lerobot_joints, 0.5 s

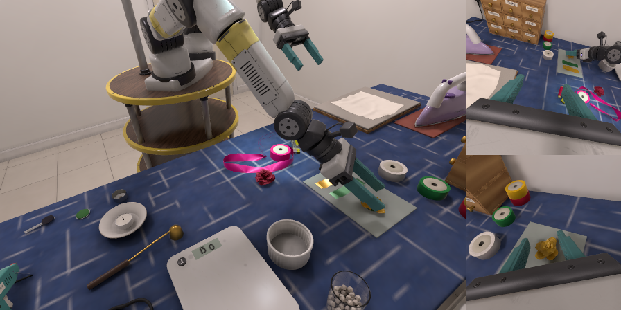R joints 47 60 17 81 145 14 -1, 770 -548 39, 77 -16 -61, -20 -98 0, 58. L joints -40 30 -21 129 142 34 21, 595 -142 227, 58 -58 -57, -70 -71 0, 80. Camera 582 -1030 469, -25 78 -57, 96 25 -7
{"right_j1.pos": 47.3, "right_j2.pos": 60.4, "right_j3.pos": 16.5, "right_j4.pos": 81.4, "right_j5.pos": 145.0, "right_j6.pos": 13.8, "right_j7.pos": -0.7, "right_grip.pos": 53, "left_j1.pos": -40.2, "left_j2.pos": 30.0, "left_j3.pos": -20.8, "left_j4.pos": 129.2, "left_j5.pos": 142.2, "left_j6.pos": 33.6, "left_j7.pos": 20.6, "left_grip.pos": 73}

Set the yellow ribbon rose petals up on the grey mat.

{"right_j1.pos": 54.1, "right_j2.pos": 48.7, "right_j3.pos": 20.1, "right_j4.pos": 92.2, "right_j5.pos": 141.4, "right_j6.pos": 13.2, "right_j7.pos": 2.7, "right_grip.pos": 61, "left_j1.pos": -40.2, "left_j2.pos": 30.0, "left_j3.pos": -20.8, "left_j4.pos": 129.2, "left_j5.pos": 142.2, "left_j6.pos": 33.5, "left_j7.pos": 20.6, "left_grip.pos": 73}
